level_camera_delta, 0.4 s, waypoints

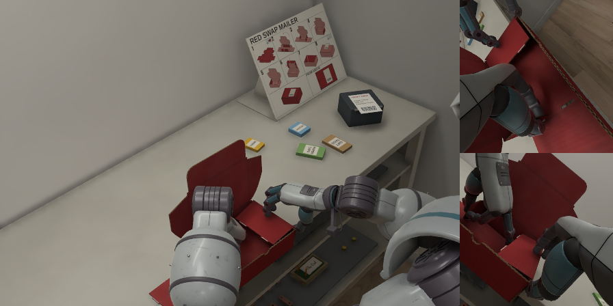R 138 1080 1146, -28 92 27, -78 -38 50, 58, tips 19 18 153, 31 97 154, 6 97 154. L -43 1124 1042, -42 91 -2, -64 -31 -70, 65, tips 18 -33 155, 29 -51 145, 3 -185 131. Base. Camera 1154, 0 60 80, 100 0 0

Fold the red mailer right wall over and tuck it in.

R496508505499503498499t504500501i499500501m500501501 L497513499490499506485t501488498i500509494m505510509 B500500500
